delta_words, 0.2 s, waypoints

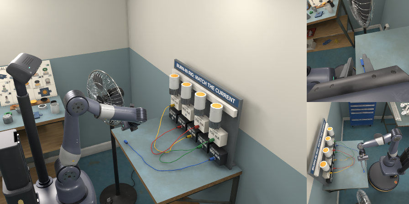R -164 901 1370, -41 71 58, 82 0 57, 31. Base. Camera 1901, 0 47 88, 100 1 0

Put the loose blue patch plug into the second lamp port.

R down 15 away 1 tipaway 0 B500500500
